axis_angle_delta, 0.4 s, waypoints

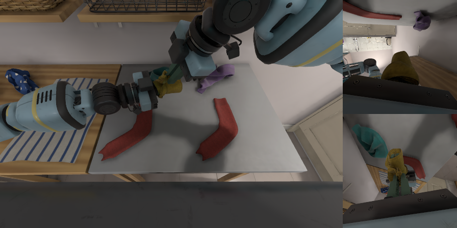R 474 0 225, 22 45 -87, -87 -31 -38, 7. L 506 -12 167, 34 -94 -7, 92 31 24, 3. Base. Head 0 56. Camera 190 0 467, 56 0 -83, 0 -100 0

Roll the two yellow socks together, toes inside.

right position: -0.2 -0.1 -0.5; rotation: 0.24 0.87 0.43 0.4; gripper: 3.0
left position: 0.1 0.1 -0.1; rotation: 0.05 0.98 0.19 0.1; gripper: 0.0
base: 0.0 0.0 0.0
head: -0.1 -0.2
